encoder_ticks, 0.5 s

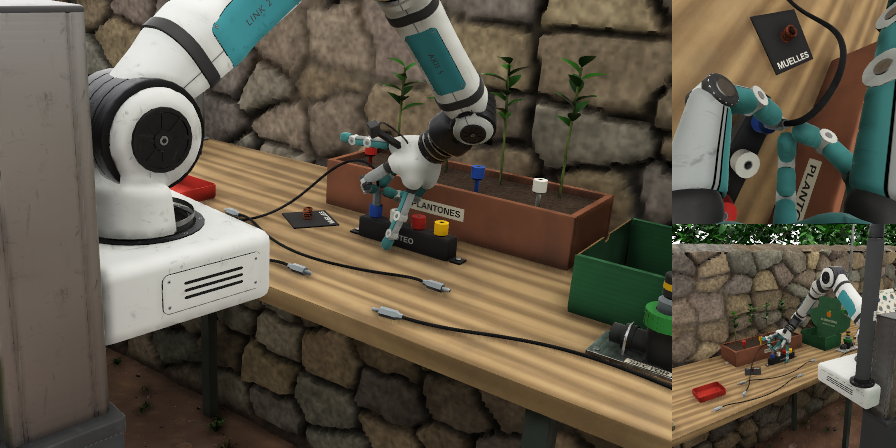R joints 1 44 93 57 64 -32, 630 181 88, -4 75 -66, 99 -4 -12, 16, tips 0 -17 132, 106 -34 135, 9 12 131, -7 15 131, -106 -34 134. Torso joints 691. Base. Camera -327 -732 476, 65 69 -33, 74 -67 4
2058,2552,3102,2697,2773,1686,16,0,-17,132,106,-34,135,9,12,131,-7,15,131,-106,-34,134,691,0,0,2048

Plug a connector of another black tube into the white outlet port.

2110,2499,3092,2648,2840,1717,26,0,-21,133,109,-36,132,13,18,133,-12,18,133,-113,-37,129,691,0,0,2048
